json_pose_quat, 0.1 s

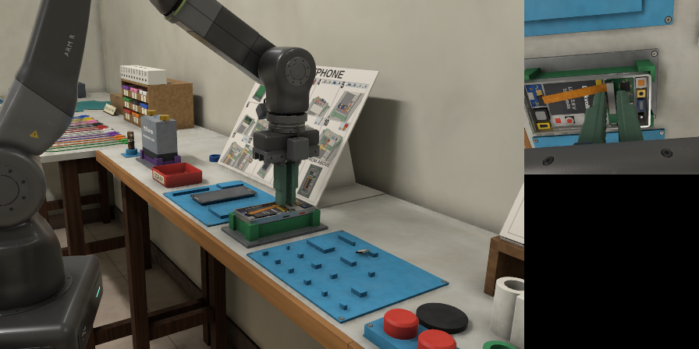R 506 72 51, 0 0 -100, 92 40 0, 10. Camera 340 -779 333, 14 95 -27, 99 -14 0
{"arm": {"position": [0.506, 0.072, 0.051], "rotation": [0.001, -0.548, -0.837, 0.001], "gripper": 0.010}}

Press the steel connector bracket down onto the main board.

{"arm": {"rotation": [0.000, -0.548, -0.836, 0.001]}}
